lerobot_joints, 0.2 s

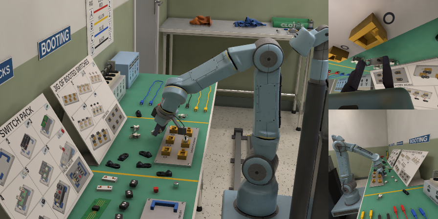R joints 13 -3 17 125 -31 44 27, 442 -12 38, 37 -20 -91, 36 93 -5, 43. Torso joints 235. Base. Camera 195 1543 730, 13 -92 -36, -99 -15 2
{"j1.pos": 13.4, "j2.pos": -3.0, "j3.pos": 17.5, "j4.pos": 125.2, "j5.pos": -31.1, "j6.pos": 44.4, "j7.pos": 26.8, "grip.pos": 59, "t1.pos": 234.9, "forward.pos": 0.0, "left.pos": 0.0, "turn_left.pos": 0.0}

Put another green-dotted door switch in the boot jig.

{"j1.pos": 13.7, "j2.pos": -1.1, "j3.pos": 15.5, "j4.pos": 118.8, "j5.pos": -29.2, "j6.pos": 63.9, "j7.pos": 7.9, "grip.pos": 46, "t1.pos": 234.8, "forward.pos": -0.1, "left.pos": 0.0, "turn_left.pos": 0.0}
